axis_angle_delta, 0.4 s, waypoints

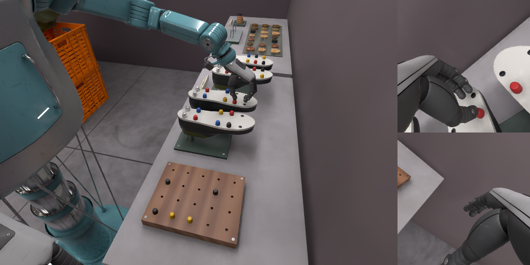R 405 -198 240, 0 0 -100, 100 0 0, 96, tips 15 -12 123, 21 106 124, 4 106 125. L 531 461 133, 1 -1 -100, -99 -15 0, 22, tips 15 -28 123, 24 -65 125, 6 -65 125. Base. Camera 627 -218 586, -26 68 -68, 94 34 -1

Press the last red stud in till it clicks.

right position: 0.2 0.2 0.0; rotation: -0.63 0.78 0.03 0.2
left position: 0.0 0.0 -0.4; rotation: 0.75 0.65 -0.12 0.5; gripper: 2.1; thumb: 0.0 0.0 0.1; index: 0.0 0.1 0.0; middle: 0.0 0.0 0.0
base: 0.0 0.0 0.0
